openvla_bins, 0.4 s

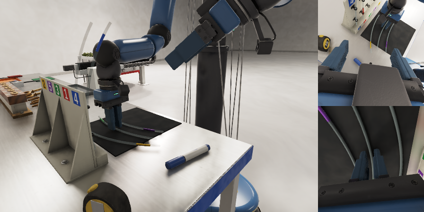R -144 60 629, 3 94 34, -66 27 -70, 15. L 46 -101 403, -70 54 46, 34 -32 88, 94. Base. Camera 1133, -3 -94 -33

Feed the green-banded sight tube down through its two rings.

128 133 130 128 128 128 59 128 128 128 128 128 128 255 128 128 128
